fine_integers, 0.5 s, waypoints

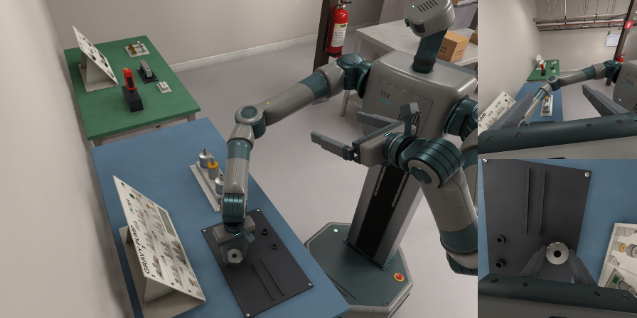R 742 -137 31, 0 -1 -100, 96 -28 1, 55. L 548 39 576, -24 -92 -31, -97 22 9, 128. Base. Camera 1185 405 1076, -50 -57 -65, -75 66 -1
74176,-13654,3129,25096,18768,-9,5473,54753,3866,57643,12793,-15015,8250,12800,0,0,0

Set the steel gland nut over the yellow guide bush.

66449,-28228,15713,19055,25019,53,4467,54691,3778,57666,12795,-15028,8258,12800,1,0,-2
